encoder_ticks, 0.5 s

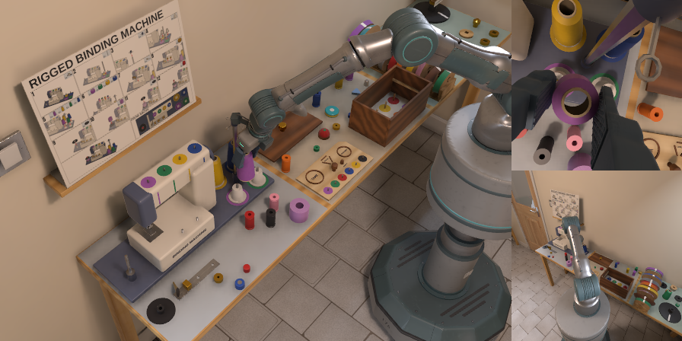R joints -69 54 68 -24 54 -110, 360 649 179, 34 -1 -94, 21 -97 9, 40. Torso joints 188. Base. Camera -609 1232 1341, 57 -36 -74, -53 -85 0
1258,2665,2816,1778,2659,792,40,188,0,0,2048

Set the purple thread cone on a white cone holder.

1250,2710,2736,1783,2676,741,32,188,0,0,2048
